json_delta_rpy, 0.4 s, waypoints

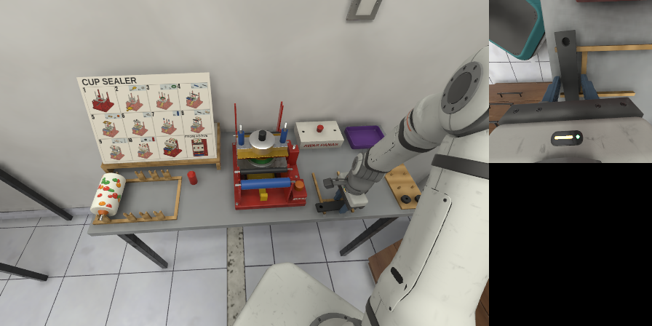R 462 132 24, 0 1 -100, 73 69 0, 40. Base. Head 36 53. Camera -16 194 735, 48 35 -80, 59 -81 0

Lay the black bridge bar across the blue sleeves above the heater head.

{"arm": {"position": {"x": -0.7, "y": -0.5, "z": -4.8}, "rotation": {"roll": 0.0, "pitch": -0.1, "yaw": 0.0}, "grip": 0.14}, "base": {"forward": -0.2, "left": 0.0, "turn_left": 0.0}}
